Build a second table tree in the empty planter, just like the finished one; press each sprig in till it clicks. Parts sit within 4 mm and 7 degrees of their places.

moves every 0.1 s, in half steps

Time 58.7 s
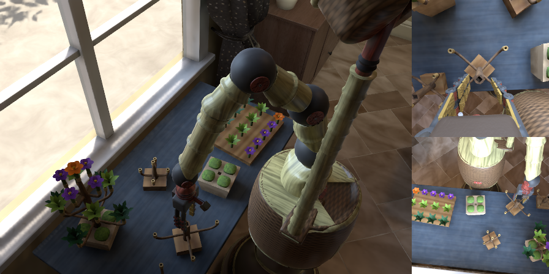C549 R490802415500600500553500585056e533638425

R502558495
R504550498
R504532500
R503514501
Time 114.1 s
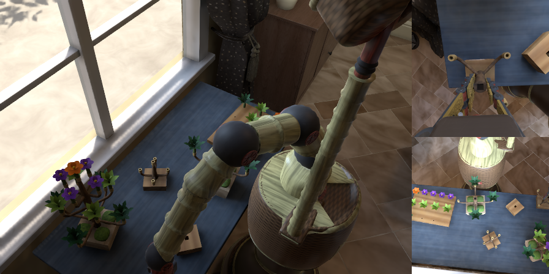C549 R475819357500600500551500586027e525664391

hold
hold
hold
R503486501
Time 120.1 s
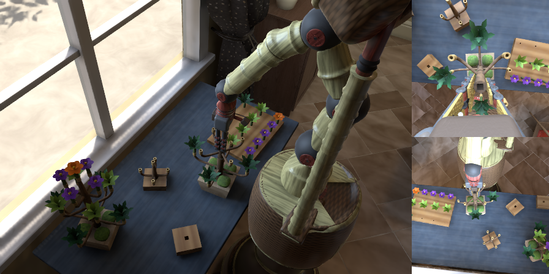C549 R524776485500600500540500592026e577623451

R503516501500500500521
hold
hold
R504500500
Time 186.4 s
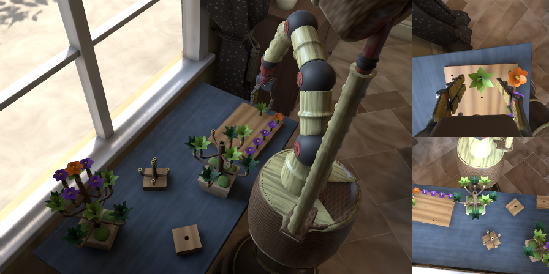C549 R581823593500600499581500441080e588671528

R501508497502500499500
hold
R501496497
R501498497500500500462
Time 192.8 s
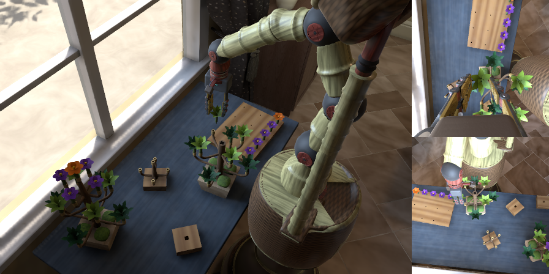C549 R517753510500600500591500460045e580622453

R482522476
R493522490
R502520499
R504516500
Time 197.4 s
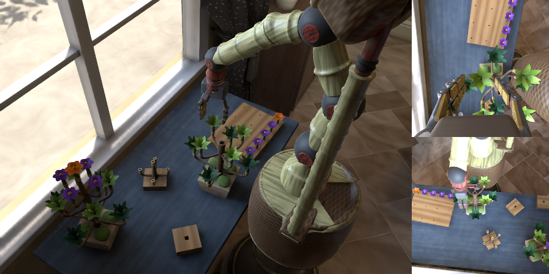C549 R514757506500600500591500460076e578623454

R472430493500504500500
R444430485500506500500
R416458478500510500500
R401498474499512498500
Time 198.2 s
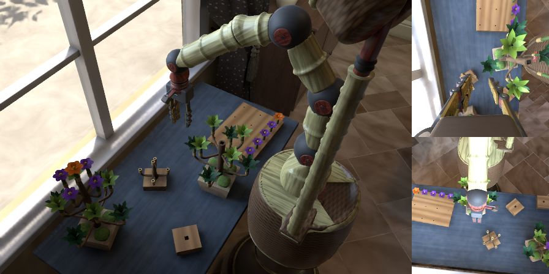C549 R481758498501600500584499446044e560628458

R424580477502514504500
R428584475499514503500
R432588475499514503500
R436590478499514503500
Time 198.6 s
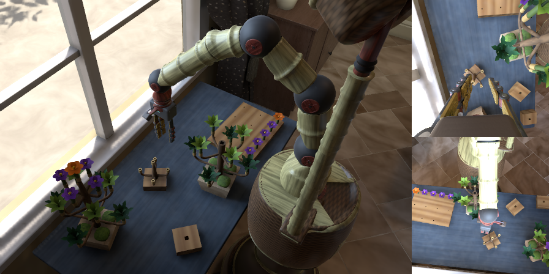C549 R466775493501600500579499438044e543637462

R440592478501514502500
R445590478501514502500
R457580481502510504500
R469566486500506504500
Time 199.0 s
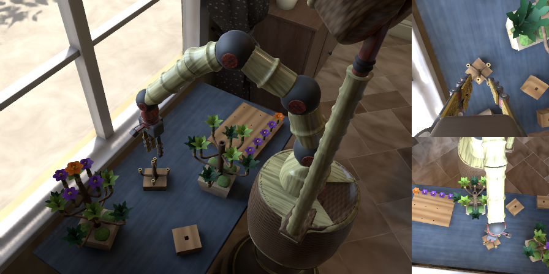C549 R455793488501600501573499432044e528650463

R483548493499504503500
R490532498
R497516499
hold
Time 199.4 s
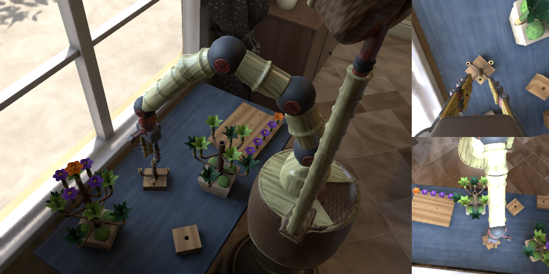C549 R452799488501600500572499431044e523655464

hold
hold
hold
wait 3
R501512497
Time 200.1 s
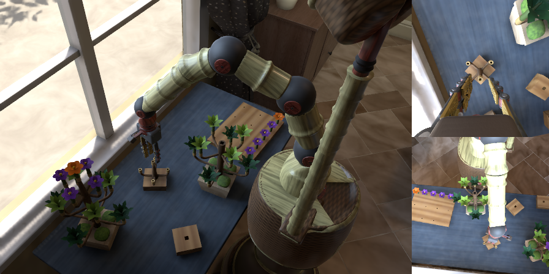C549 R452799488501600500572500431044e523655464

R498530496501500502500
R498548496
R498552496
R501546497
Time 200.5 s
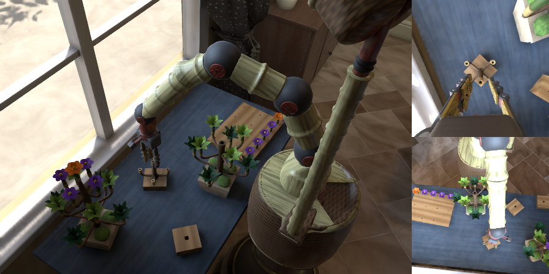C549 R452808487500600500572500431044e519660465

R502530499
R503512501
hold
hold
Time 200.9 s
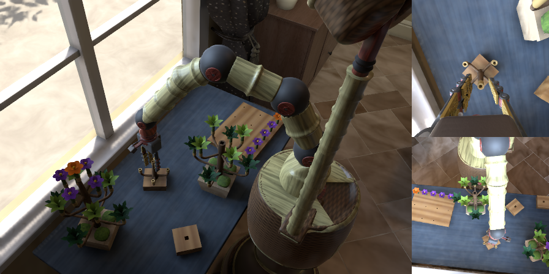C549 R451813487500600500572500431044e517663465

R503496501500500500460
R503498501500500500460
R502498499500500500460
hold
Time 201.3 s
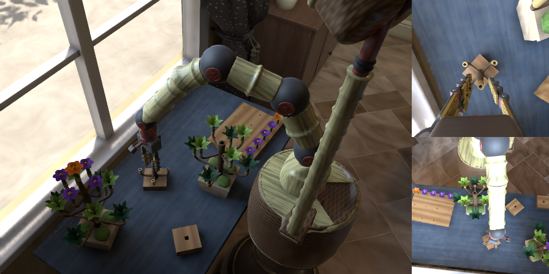C549 R451813487500600500572500431042e517663465

hold
R503496501501500502461
hold
hold
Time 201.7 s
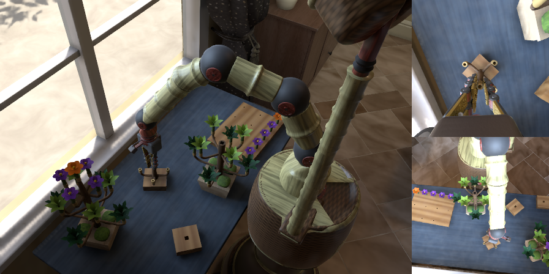C549 R451813487500600501572501431013e517663465

hold
hold
hold
hold
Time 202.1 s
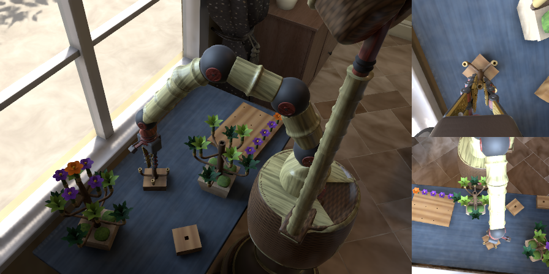C549 R451813487499600501572501431013e517663465

hold
hold
hold
hold
R503494501
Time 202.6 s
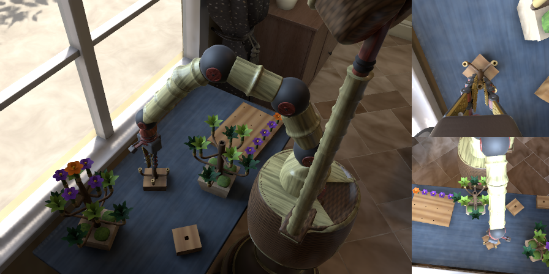C549 R451813487499600501572501431012e517663465

hold
hold
hold
R503484501
R503468501
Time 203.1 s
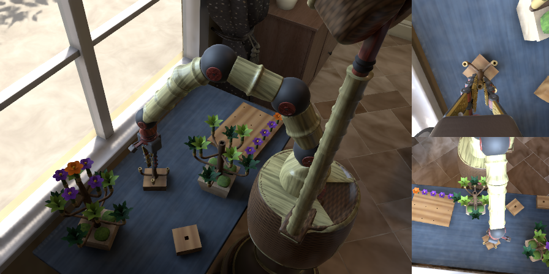C549 R451811487499600501572501431012e517663465

R503444501
R505428502
R509408505498494501500
R515394508497488499500
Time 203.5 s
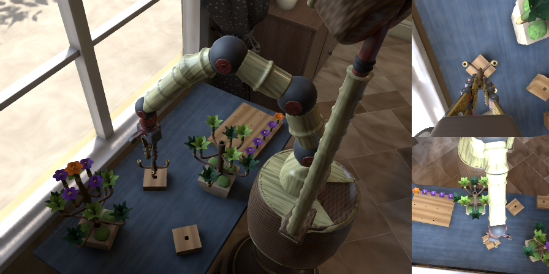C549 R452796487498600500574501433012e523654463

R522388514499480498500
R530392517499472498500
R536394518499468498500
R540396518499466498500
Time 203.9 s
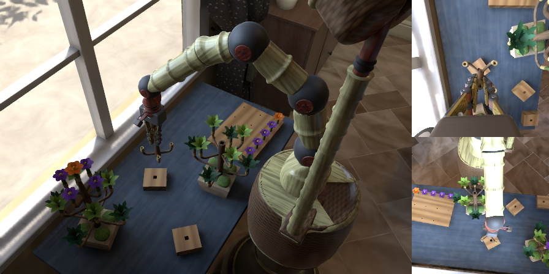C549 R458774490499600500586501448012e536642462

R543396519500466500500
R547396519500466500500
R553398517499466498500
R556402515501466497500
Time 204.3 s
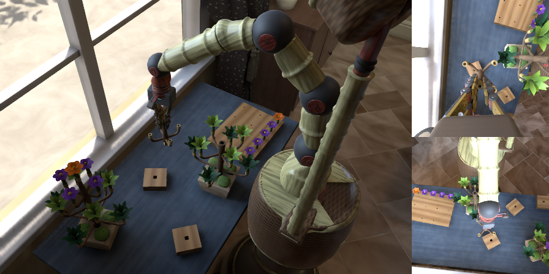C549 R468754494499600500595501470012e550632459

R562406512501466497500
R567410510499466498500
R576414506499466498500
R582420500499466498500
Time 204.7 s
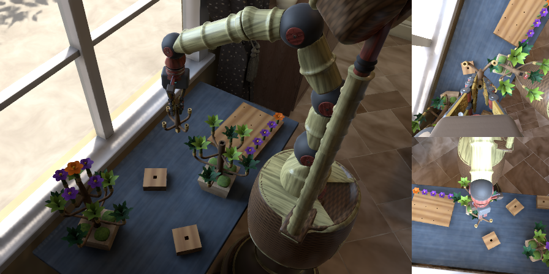C549 R482736495499600500600501494012e566624454

R590430494499466498500
R596442487499466498500
R602458482499466498500
R607472477499468498500
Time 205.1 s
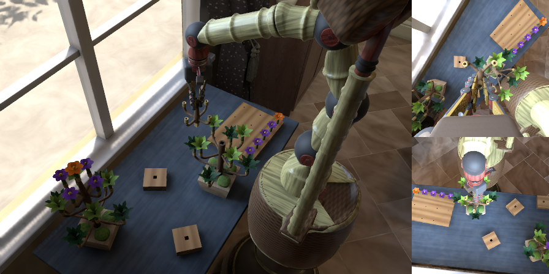C549 R501726492499600499598501518012e584619445

R603492475499468498500
R597510475501472497500
R580526481501480497500
R560534491499488498500
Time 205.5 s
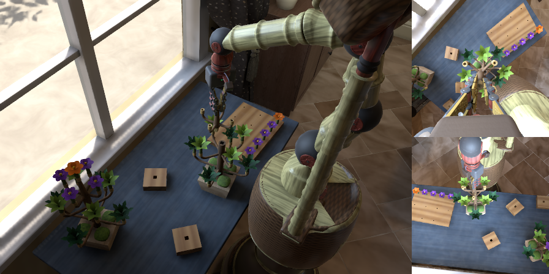C549 R519729487499600500594501534012e599619437

R539532497499494498500
R524524499
R513510500
hold
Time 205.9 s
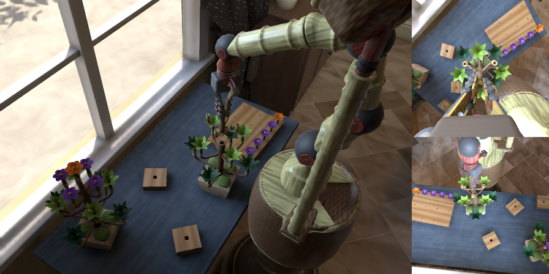C549 R523734487500600500593500536012e601619436

hold
hold
hold
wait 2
R506508495498498501500
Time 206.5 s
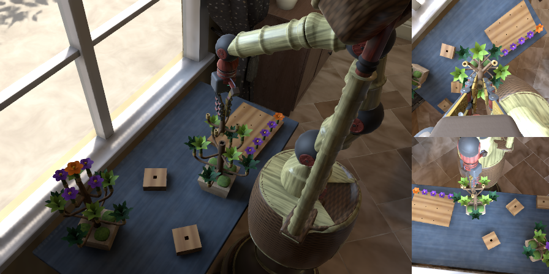C549 R523734487500600500593500536012e601619435

R509520487
R511530486501498502500
R510532489501498502500
R506530495
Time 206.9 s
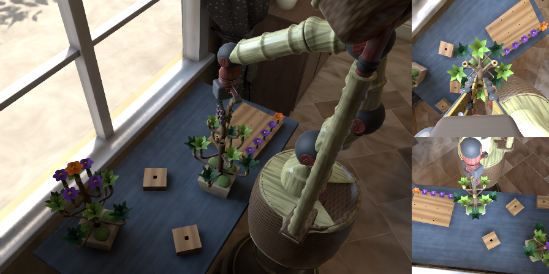C549 R524740485499600499593501537012e601620436

R504524498
R503518501
R504514500
R504508500
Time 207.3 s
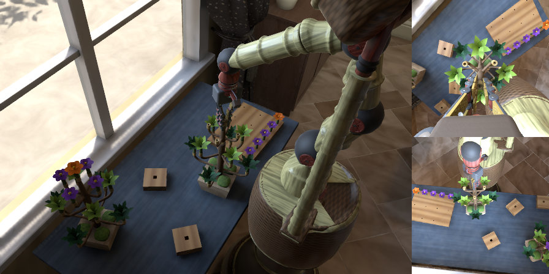C549 R524745485499600499593501537012e599620437

hold
hold
hold
R502506499
R502516499
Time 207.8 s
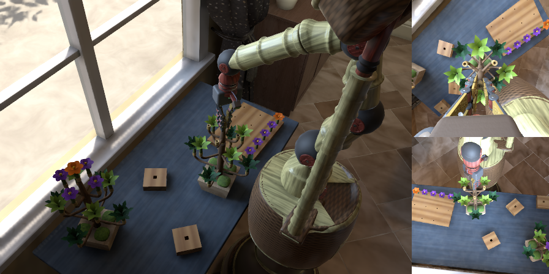C549 R524746484499600499593501537012e599620437

R503522501
R503518501500500500521
hold
hold
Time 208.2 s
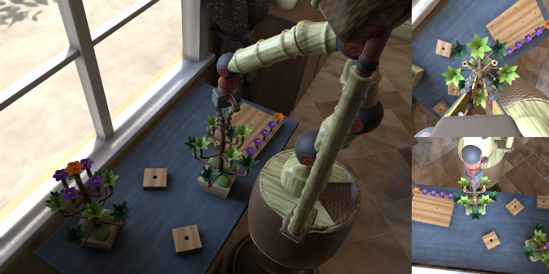C549 R524749485499600500593501537012e597620438

R504502500
hold
hold
hold
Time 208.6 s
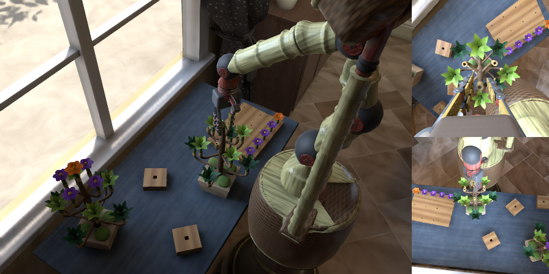C549 R524749485499600499593501537033e596620439

hold
hold
hold
R503486501
R503474501
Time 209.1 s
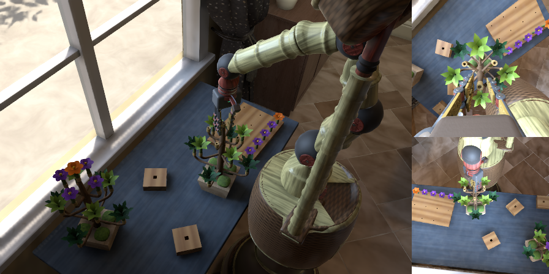C549 R524749484499600499593501537033e597620438

R503456501
R506444504498500501529
R521430521499504503500
R540432541500510500500
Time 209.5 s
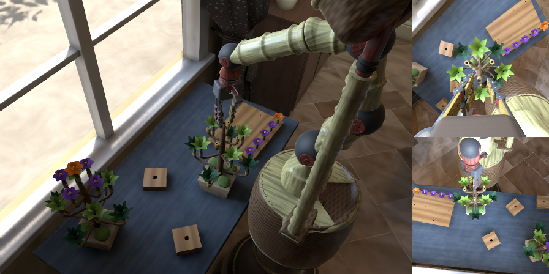C549 R525738486498600499593502536034e602620435

R557458559500518500500
R565496571499526498500
R567534574499530498500
R564556569501530497500
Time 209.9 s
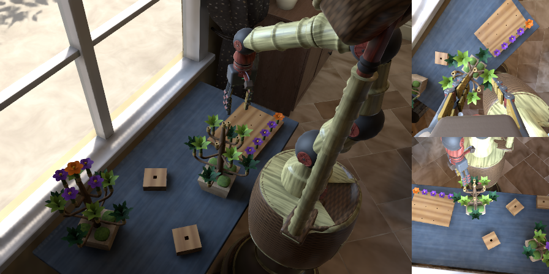C549 R537736499498600498598502521063e602619433

R561570562501530497500
R558576556501530497500
R555580554502530499500
R552584553504530498500
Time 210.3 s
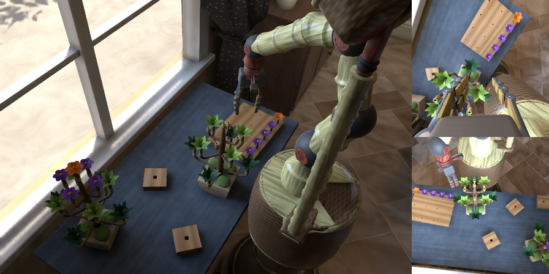C549 R548751512498600498600502500062e595621441

R550586549504530498500
R548586548501530497500
R547588546502532499500
R543590544502532499500
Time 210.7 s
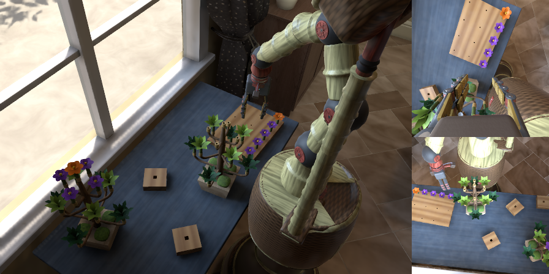C549 R558769522499600498598501479062e588624457

R542594537504530498500
R537596535504530498500
R534598530502530499500
R531600527502530499500
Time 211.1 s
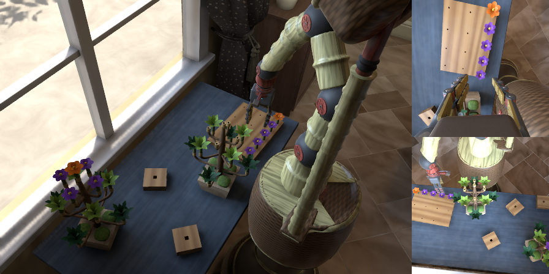C549 R565788530499600499591501459062e584632475

R527600520502528499500
R523594516502524499500
R517580512504518498500
R513566509504512498500
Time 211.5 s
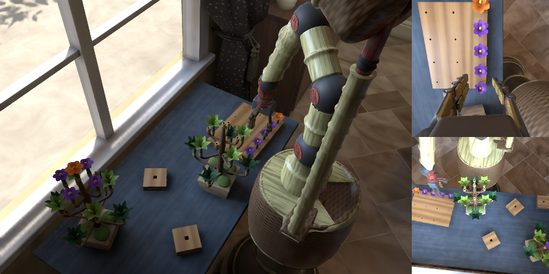C549 R570807535499600499583500444062e582644492

R510548502
R507530501
R504514498
hold
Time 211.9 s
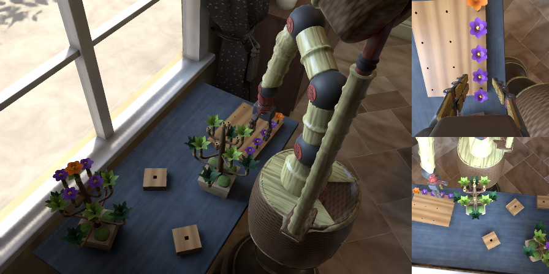C549 R571815536500600500581500442062e581649498

hold
hold
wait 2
R498498496
hold
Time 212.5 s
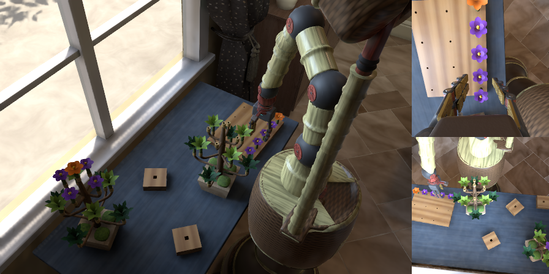C549 R571815535500600500581500442062e581649498

hold
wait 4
R501510497
R501526497500502500500
R501542497
